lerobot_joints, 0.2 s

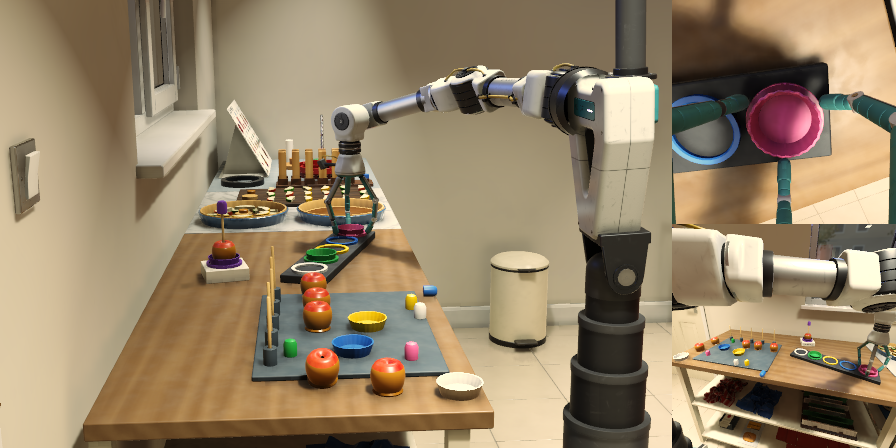R joints 99 75 -122 40 -69 74 -72, 457 -760 838, 0 0 -100, -83 -56 0, 82, tips 0 -47 199, 41 23 199, -42 24 199. Torso joints 335. Base. Camera 571 1597 1379, -3 -98 -22, -100 3 -1
{"j1.pos": 98.8, "j2.pos": 75.0, "j3.pos": -122.4, "j4.pos": 40.2, "j5.pos": -68.5, "j6.pos": 74.1, "j7.pos": -72.4, "grip.pos": 47, "thumb_x.pos": 0.0, "thumb_y.pos": -47.0, "thumb_z.pos": 199.3, "index_x.pos": 40.7, "index_y.pos": 23.3, "index_z.pos": 199.4, "middle_x.pos": -41.6, "middle_y.pos": 24.3, "middle_z.pos": 199.4, "t1.pos": 334.7, "forward.pos": 0.0, "left.pos": 0.0, "turn_left.pos": 0.0}

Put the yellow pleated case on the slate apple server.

{"j1.pos": 102.4, "j2.pos": 76.1, "j3.pos": -122.1, "j4.pos": 42.0, "j5.pos": -71.5, "j6.pos": 76.3, "j7.pos": -71.1, "grip.pos": 50, "thumb_x.pos": 0.0, "thumb_y.pos": -50.0, "thumb_z.pos": 199.3, "index_x.pos": 43.7, "index_y.pos": 25.3, "index_z.pos": 199.4, "middle_x.pos": -43.7, "middle_y.pos": 25.3, "middle_z.pos": 199.3, "t1.pos": 334.7, "forward.pos": 0.0, "left.pos": 0.0, "turn_left.pos": 0.0}
